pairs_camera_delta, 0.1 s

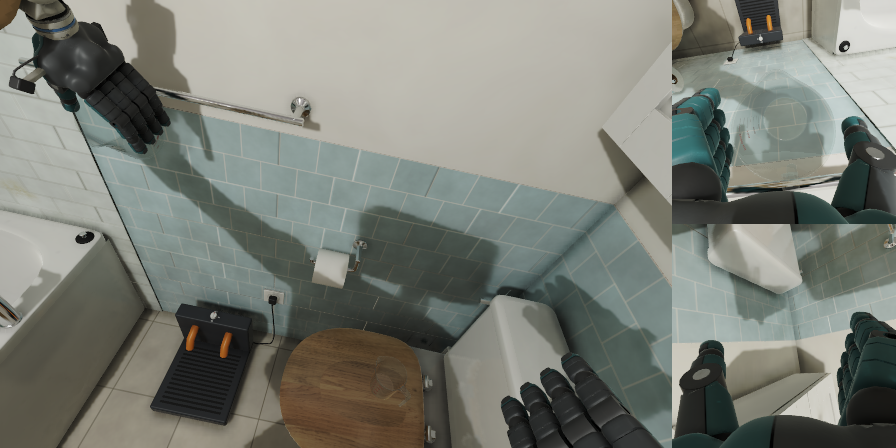R 288 249 325, 43 -4 90, -66 -69 29, 156, tips 0 -96 181, 43 93 184, 14 93 184, -14 93 184, -43 93 184. L -468 -224 673, -14 49 86, -94 -33 3, 156, tips 0 92 180, 43 -89 184, 14 -89 184, -14 -89 184, -43 -89 184. Camera 1067, 15 -69 -71

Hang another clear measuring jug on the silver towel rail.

R: position x=+0 y=+0 z=+0 index index_x=+0 index_y=+0 index_z=+0 middle middle_x=+0 middle_y=+0 middle_z=+0 ring ring_x=+0 ring_y=+0 ring_z=+0 little little_x=+0 little_y=+0 little_z=+0 | L: position x=+1 y=-2 z=-4 grip=-1 thumb thumb_x=+0 thumb_y=+0 thumb_z=+0 index index_x=+0 index_y=+1 index_z=+0 middle middle_x=+0 middle_y=+1 middle_z=+0 ring ring_x=+0 ring_y=+1 ring_z=+0 little little_x=+0 little_y=+1 little_z=+0
